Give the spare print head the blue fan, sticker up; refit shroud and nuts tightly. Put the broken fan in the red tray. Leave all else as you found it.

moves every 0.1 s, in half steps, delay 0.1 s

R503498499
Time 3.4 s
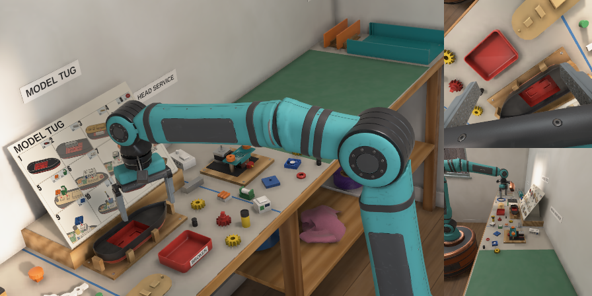C530 R434723571500600500411500454110

E510508
E534528
R503496499 E567555
E599581
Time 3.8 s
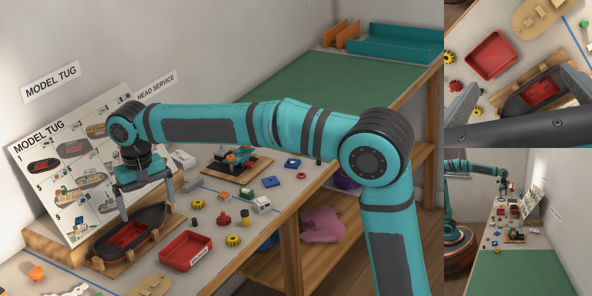C530 R434723571500600500411500454110

E620598
E625602
E611591
E581566
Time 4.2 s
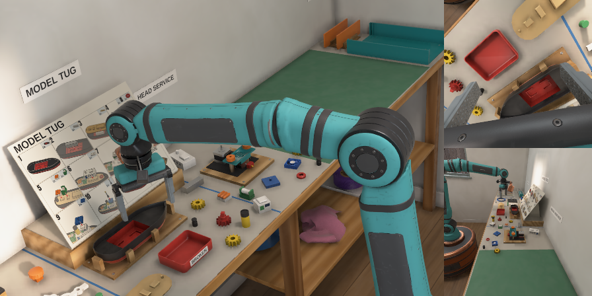C530 R434723571500600500411500454110

hold
hold
hold
hold
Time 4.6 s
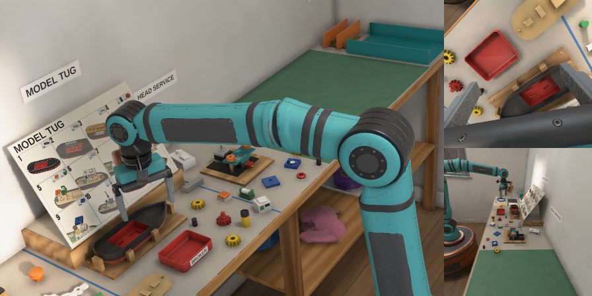C530 R434723571500600500411500454110

hold
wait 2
R510498516509498505496
R519500537517496511492
R533500565524496515500
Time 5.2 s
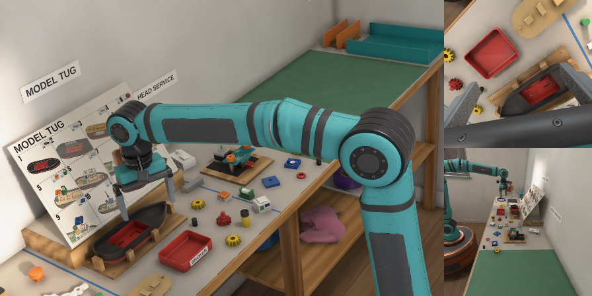C530 R434723573499600503412500453102

R545502586525496516496
R553504604525496513500
R557504612524496514497
R561504615526496515500
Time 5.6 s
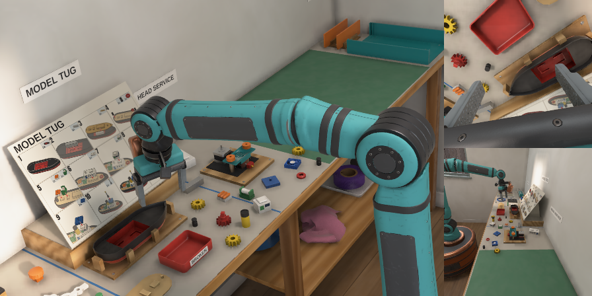C530 R442724589489598517413499451095

R561504615526496515496
R562504615526496515500
R562506616527496514496
R561506616527496514500
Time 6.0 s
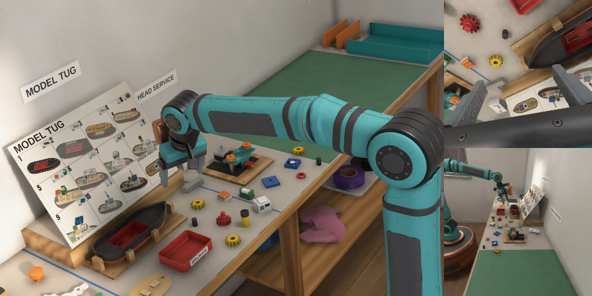C530 R453726610480593531415499448087

R561504615525496513496
R562506612516496508500
R563510609506496502496
R564512608494496494500
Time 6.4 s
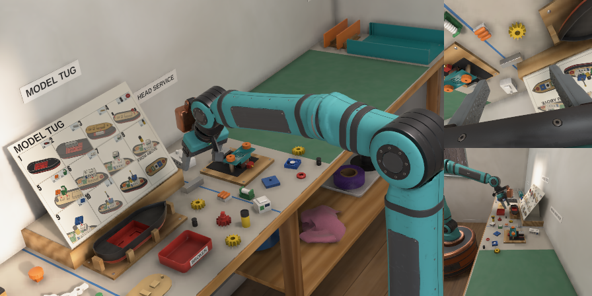C530 R465727633473587542416500445079

R565516605486496488496
R567516605479496484500
R568516604477496484497
R567516604477496484500
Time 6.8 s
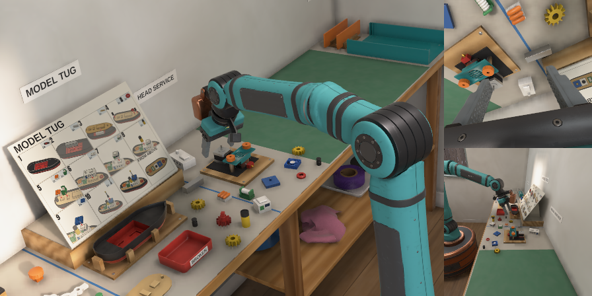C530 R475730650478592533418501443072

R565518602479496485496
R566516601480496483500
R566516600480496483496
R562516595479496482500
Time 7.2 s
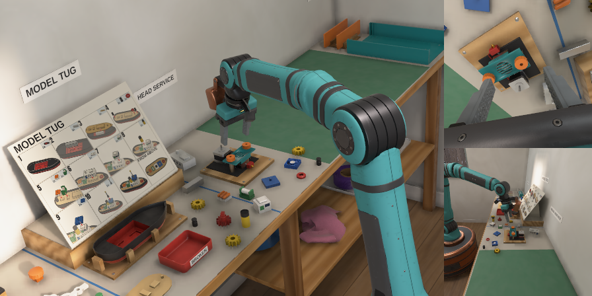C530 R487734669486597519419500441064

R556516586478498483496
R545510564478496483500
R533506543479496484500
R518500519
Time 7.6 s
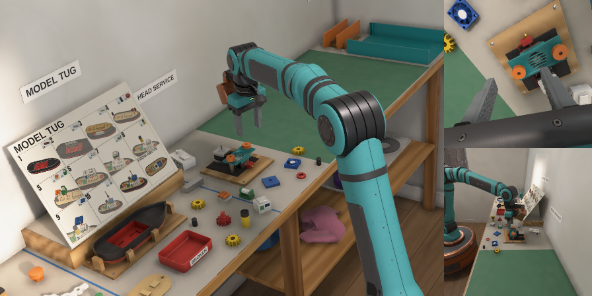C530 R497737685497600502421500439060

hold
R501496498498500499500
hold
hold
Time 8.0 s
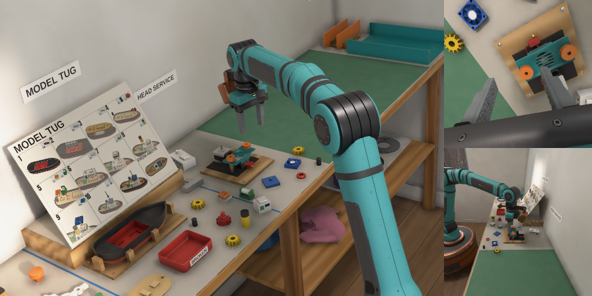C530 R498737686500600500421500438060

R493510502501516498494
R486520504501530498488
R478532509500540500500
R477536509500542500494
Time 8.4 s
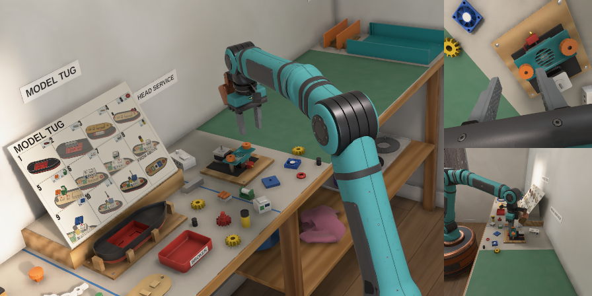C530 R497739687500600500415500448048

R479538509502542501500
R484540506500542500496
R490540504500542500500
R495540503500542500500
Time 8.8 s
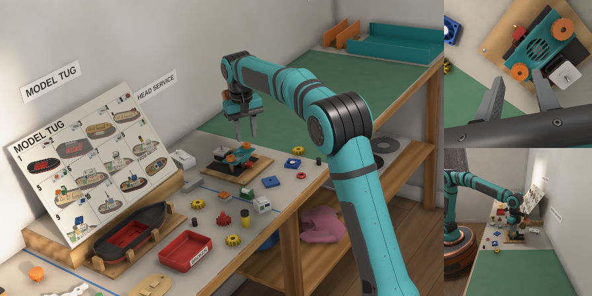C530 R493748689500600500403500476038

R498534500502542500500
R500526498502540500500
R500514498500526500500
R500506496500512500500
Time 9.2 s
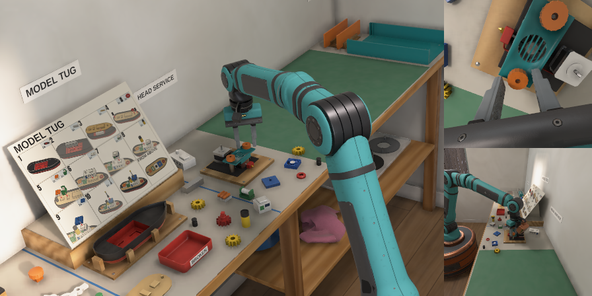C530 R493753689500600500400500498038

R500500498
hold
hold
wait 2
R502496496
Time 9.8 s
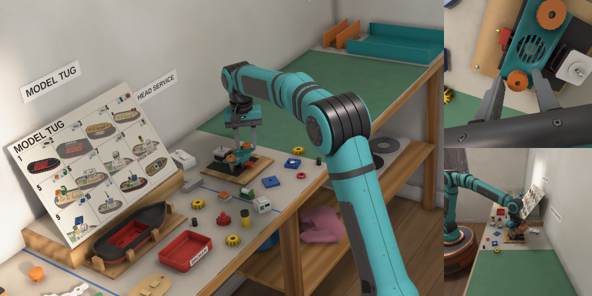C530 R493754689500600500400500501038

R502494496
hold
hold
hold
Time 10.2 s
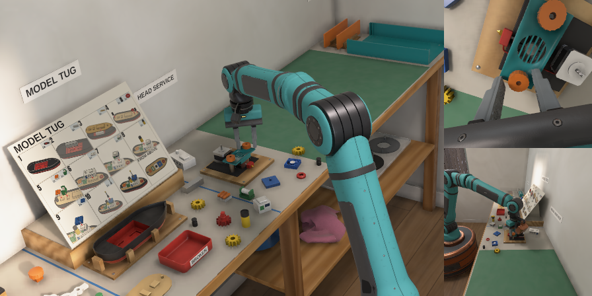C530 R493754688500600500400500501038

R500498498500500500476
hold
hold
hold
R500496498500494500500
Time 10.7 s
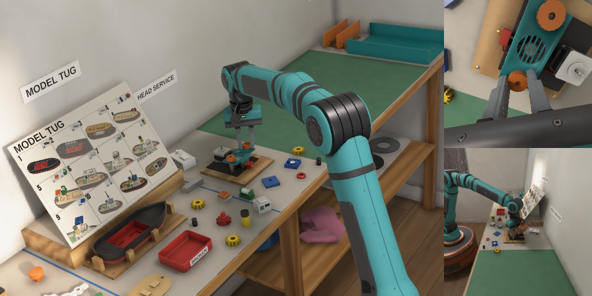C530 R493754688500600500400500501025

R500496498500456500500
R500496498500414500500
R502496498500384500500
R500498498500376500500
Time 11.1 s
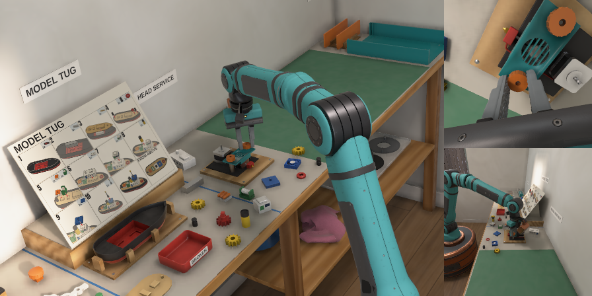C530 R493754688500600500403500477024

R501498498500374500500
R501498498500374500500
R501498499500374500500
R502498499500374500500
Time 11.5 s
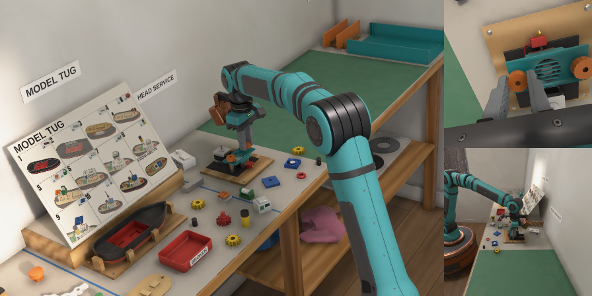C530 R493754688500600500448500414024

R501498497500374500500
R502498498500374500500
R500498498500374500500
R501498498500374500500
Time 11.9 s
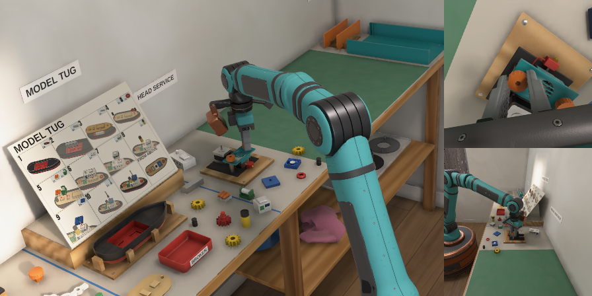C530 R493754688500600500535500406024

R501498498500374500500
R501498498500374500500
R502498499500374500500
R501498497500382500500
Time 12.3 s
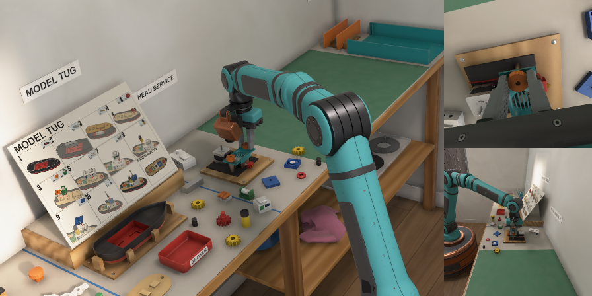C530 R493754689500600500592500460024

R501498497500418500500
hold
hold
hold
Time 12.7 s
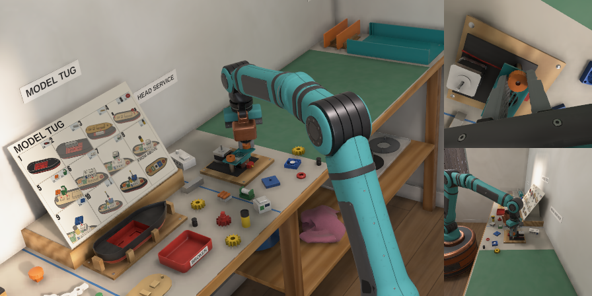C530 R493754689500600500600500505024

hold
R500498498500516500510
R500498498500536500500
R500498498500572500500
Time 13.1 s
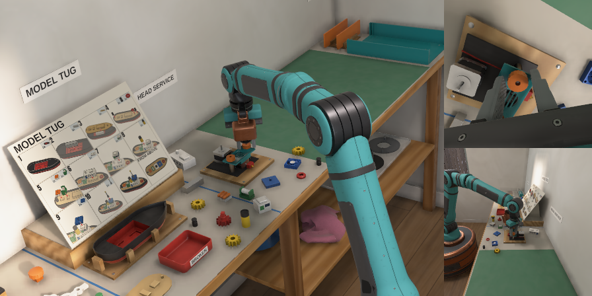C530 R493754688500600500600500496034

R502498498500604500500
R502496498500624500500
R501496497500630500500
R499496498500632500500
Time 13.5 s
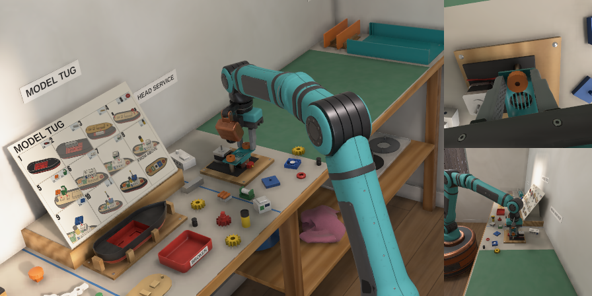C530 R493754688500600500573500432034

R499498499500632500500
R501498498500632500500
R501498498502630501500
R502496498502630500500
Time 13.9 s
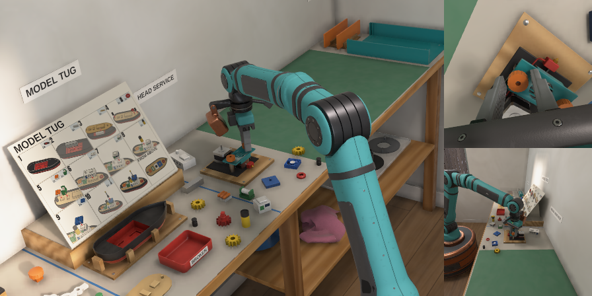C530 R493754689500600499508499400034

R500496498502632500500
R500498498500632500500
R499498498500632500500
R502498499500630500500
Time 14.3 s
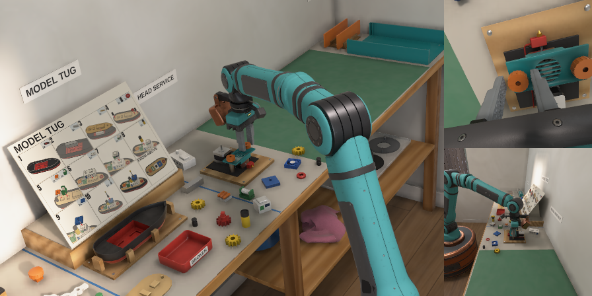C530 R493754688500600500432500427034

R501496498501630498500
R501496498501632498500
R499498497500632500500
R500498498500632500500
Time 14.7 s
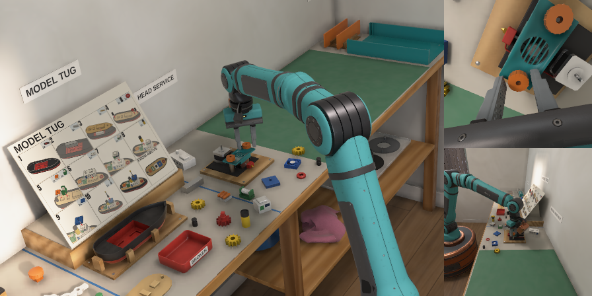C530 R493754689500600500400500501034

R500498498500630500500
R501496497502630499500
R501496497502632499500
R500496497500632500500
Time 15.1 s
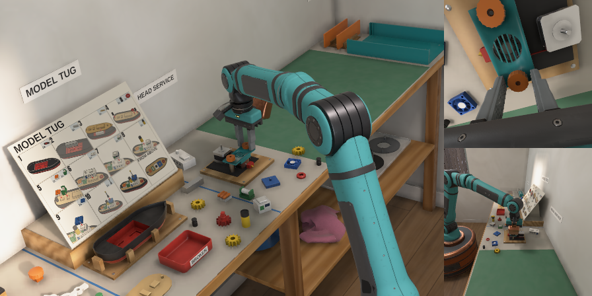C530 R493754688500600500434500575034

R500498500500632500500
R500498500500630500500
R500498498500630500500
R500496498500632500500
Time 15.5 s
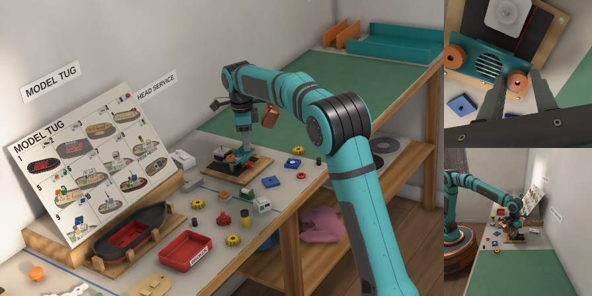C530 R493754689500600500511500599034

R500498498500624500500
R499498498500586500500
R500498497
hold
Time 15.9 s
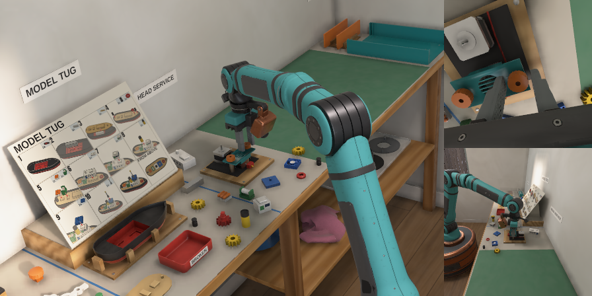C530 R493754688500600500571500571034

hold
hold
R500498500500484500485
R501498499500464500500
R501496499500428500500
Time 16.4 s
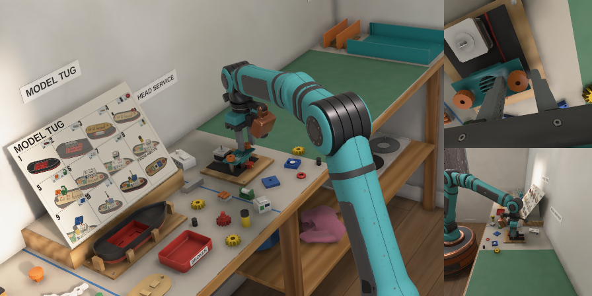C530 R493754688500600500570500571026

R502496499500398500500
R501498497500376500500
R501498497500370500500
R500498498500368500500
